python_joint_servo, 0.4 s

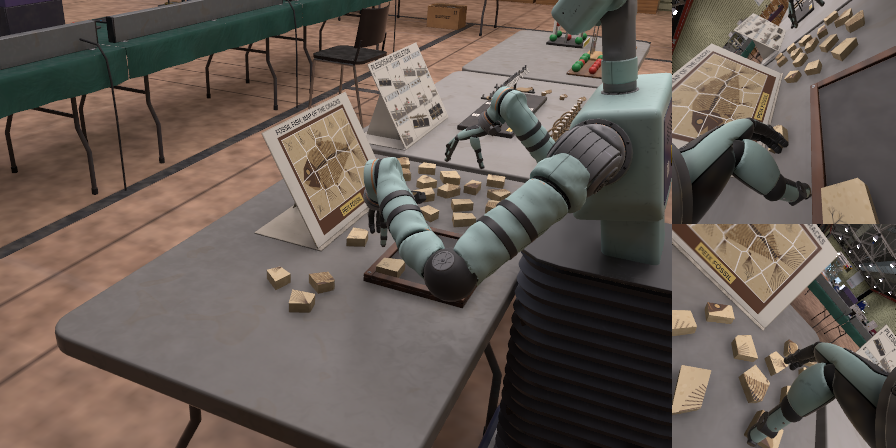R joints 20 26 9 133 68 -130 65, 451 -300 106, 0 0 -100, 100 -9 0, 81, tips 13 -10 103, 18 89 104, 3 90 105. L joints 39 50 -25 112 90 -85 19, 489 169 77, -5 -2 -100, -60 80 2, 54, tips 13 -7 105, 18 -73 105, 3 -74 105. Torso joints 182. Base. Camera -55 1443 771, 41 -80 -44, -88 -47 2
right.servo_j([0.341, 0.448, 0.155, 2.317, 1.184, -2.274, 1.142])
right.gripper.move(0.081)
right.move_thumb(0.013, -0.010, 0.103)
right.move_index(0.018, 0.089, 0.104)
right.move_middle(0.003, 0.090, 0.105)
left.servo_j([0.679, 0.867, -0.433, 1.953, 1.579, -1.490, 0.325])
left.gripper.move(0.054)
left.move_thumb(0.013, -0.007, 0.105)
left.move_index(0.018, -0.073, 0.105)
left.move_middle(0.003, -0.074, 0.105)
torso.move(0.182)
base.move(0.000, 0.000, 0.000)

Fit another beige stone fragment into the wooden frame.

right.servo_j([0.344, 0.449, 0.157, 2.320, 1.191, -2.281, 1.147])
left.servo_j([0.769, 0.713, -0.525, 1.950, 1.178, -1.605, 0.890])
left.gripper.move(0.057)
left.move_thumb(0.013, -0.004, 0.105)
left.move_index(0.018, -0.074, 0.105)
left.move_middle(0.004, -0.074, 0.105)
torso.move(0.181)
